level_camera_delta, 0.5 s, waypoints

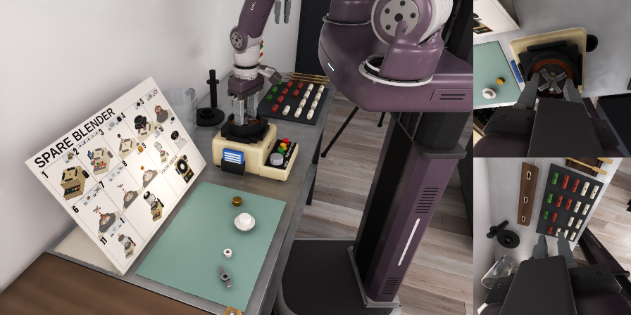R 159 319 1288, 0 100 0, 99 0 11, 22. L 22 481 872, 0 100 0, 65 0 76, 48. Base. Camera 632, 0 58 81, 100 1 0

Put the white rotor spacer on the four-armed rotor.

R500500500 L500460480500500500500 B500500500
